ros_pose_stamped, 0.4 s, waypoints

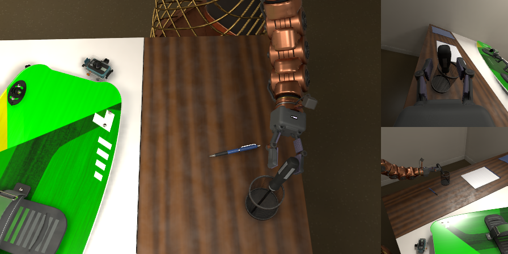R 534 718 142, 80 59 -6, 57 -73 38, 54. Camera 954 839 1082, -32 -33 -89, -69 72 -1
pose: {position: {x: 0.5339, y: 0.7175, z: 0.1423}, orientation: {x: -0.633, y: -0.358, z: -0.682, w: 0.083}}
gripper: {position: 0.0542}

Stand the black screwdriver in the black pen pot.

pose: {position: {x: 0.4848, y: 0.6811, z: 0.1852}, orientation: {x: -0.633, y: -0.357, z: -0.682, w: 0.084}}
gripper: {position: 0.0603}
